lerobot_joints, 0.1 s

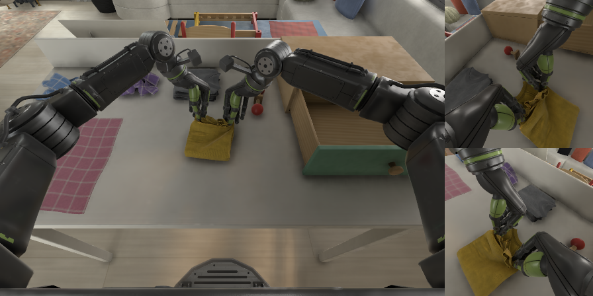R joints 80 25 -84 79 85 -65 40, 532 -20 914, -41 21 -89, 88 36 -32, 0, tips 13 45 124, 22 53 126, 4 57 125, -13 47 122, -28 49 109. L joints 73 22 -68 64 86 -78 7, 552 66 916, -46 -6 -88, -72 61 34, 0, tips 14 -41 125, 21 -50 126, 5 -52 125, -12 -47 122, -27 -49 109. Torso joints 415. Base. Head 0 54. Camera 98 0 1374, 59 0 -81, 0 -100 0
{"right_j1.pos": 79.7, "right_j2.pos": 25.1, "right_j3.pos": -84.0, "right_j4.pos": 79.1, "right_j5.pos": 84.8, "right_j6.pos": -64.6, "right_j7.pos": 39.9, "right_grip.pos": 0, "right_thumb_x.pos": 12.7, "right_thumb_y.pos": 44.6, "right_thumb_z.pos": 124.1, "right_index_x.pos": 21.9, "right_index_y.pos": 53.0, "right_index_z.pos": 126.3, "right_middle_x.pos": 4.3, "right_middle_y.pos": 56.8, "right_middle_z.pos": 125.5, "right_ring_x.pos": -12.6, "right_ring_y.pos": 47.1, "right_ring_z.pos": 121.6, "right_little_x.pos": -28.1, "right_little_y.pos": 49.1, "right_little_z.pos": 109.4, "left_j1.pos": 73.3, "left_j2.pos": 21.7, "left_j3.pos": -68.1, "left_j4.pos": 64.4, "left_j5.pos": 85.9, "left_j6.pos": -78.4, "left_j7.pos": 7.3, "left_grip.pos": 0, "left_thumb_x.pos": 13.5, "left_thumb_y.pos": -41.3, "left_thumb_z.pos": 124.7, "left_index_x.pos": 21.3, "left_index_y.pos": -49.8, "left_index_z.pos": 125.5, "left_middle_x.pos": 4.9, "left_middle_y.pos": -52.5, "left_middle_z.pos": 125.1, "left_ring_x.pos": -12.4, "left_ring_y.pos": -47.4, "left_ring_z.pos": 121.8, "left_little_x.pos": -27.2, "left_little_y.pos": -49.1, "left_little_z.pos": 109.5, "t1.pos": 415.2, "forward.pos": 0.0, "left.pos": 0.0, "turn_left.pos": 0.0, "pan.pos": 0.0, "tilt.pos": 53.9}

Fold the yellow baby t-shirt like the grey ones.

{"right_j1.pos": 78.3, "right_j2.pos": 22.8, "right_j3.pos": -83.2, "right_j4.pos": 72.2, "right_j5.pos": 88.0, "right_j6.pos": -65.7, "right_j7.pos": 35.1, "right_grip.pos": 0, "right_thumb_x.pos": 21.5, "right_thumb_y.pos": 87.7, "right_thumb_z.pos": 96.7, "right_index_x.pos": 18.5, "right_index_y.pos": 25.1, "right_index_z.pos": 111.8, "right_middle_x.pos": 4.9, "right_middle_y.pos": 42.8, "right_middle_z.pos": 119.0, "right_ring_x.pos": -12.5, "right_ring_y.pos": 47.7, "right_ring_z.pos": 121.9, "right_little_x.pos": -28.0, "right_little_y.pos": 49.1, "right_little_z.pos": 109.4, "left_j1.pos": 73.4, "left_j2.pos": 17.9, "left_j3.pos": -68.3, "left_j4.pos": 55.9, "left_j5.pos": 86.8, "left_j6.pos": -79.6, "left_j7.pos": 3.3, "left_grip.pos": 0, "left_thumb_x.pos": 22.2, "left_thumb_y.pos": -86.1, "left_thumb_z.pos": 95.6, "left_index_x.pos": 18.3, "left_index_y.pos": -24.2, "left_index_z.pos": 111.1, "left_middle_x.pos": 4.8, "left_middle_y.pos": -39.1, "left_middle_z.pos": 118.0, "left_ring_x.pos": -12.4, "left_ring_y.pos": -47.3, "left_ring_z.pos": 121.8, "left_little_x.pos": -27.1, "left_little_y.pos": -49.9, "left_little_z.pos": 109.4, "t1.pos": 415.2, "forward.pos": 0.0, "left.pos": 0.0, "turn_left.pos": 0.0, "pan.pos": 0.0, "tilt.pos": 53.9}
